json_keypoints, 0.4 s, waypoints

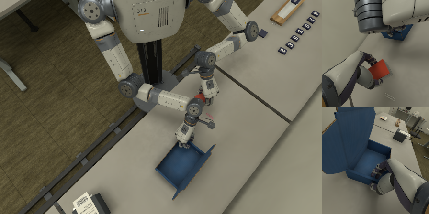R 608 40 58, 29 17 -94, 51 -86 0, 18, tips 14 25 124, 25 57 125, 5 59 125, -10 42 56, -22 42 52. L 415 176 122, 0 0 -100, -99 -10 0, 49, tips 15 -15 125, 24 -79 125, 6 -79 126, -10 -43 56, -22 -41 51. Base. Camera 712 -118 1013, -33 7 -94, 26 96 -2
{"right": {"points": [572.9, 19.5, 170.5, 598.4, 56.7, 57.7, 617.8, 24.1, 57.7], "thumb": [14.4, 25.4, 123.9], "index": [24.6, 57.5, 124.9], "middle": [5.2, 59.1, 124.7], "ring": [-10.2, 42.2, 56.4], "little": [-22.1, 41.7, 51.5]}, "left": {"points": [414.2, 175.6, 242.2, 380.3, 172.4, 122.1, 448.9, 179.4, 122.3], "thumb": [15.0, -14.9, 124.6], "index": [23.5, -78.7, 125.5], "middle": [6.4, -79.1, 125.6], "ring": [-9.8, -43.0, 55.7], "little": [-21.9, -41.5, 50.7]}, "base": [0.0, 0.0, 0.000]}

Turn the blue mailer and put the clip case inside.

{"right": {"points": [565.6, -2.1, 223.3, 579.2, 55.2, 110.6, 622.4, -17.2, 110.6], "thumb": [15.4, 6.6, 124.3], "index": [23.8, 86.2, 125.0], "middle": [6.2, 85.8, 125.0], "ring": [-10.1, 40.4, 63.7], "little": [-21.3, 39.3, 56.8]}, "left": {"points": [413.9, 174.9, 242.0, 387.4, 172.5, 121.9, 441.2, 178.0, 122.2], "thumb": [16.5, -32.9, 122.2], "index": [22.7, -69.3, 124.4], "middle": [5.5, -69.4, 123.3], "ring": [-9.9, -43.2, 55.6], "little": [-21.5, -41.5, 50.7]}, "base": [0.0, 0.1, -0.001]}
